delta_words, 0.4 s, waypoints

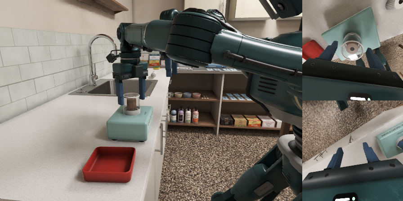R 84 119 789, 6 100 -3, -44 0 -90, 56. L -66 181 627, 0 100 -1, 72 0 69, 80. Camera 302, 0 29 96, 100 1 0

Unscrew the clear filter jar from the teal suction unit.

R right 0 L down 13 near 1 tipaway 0
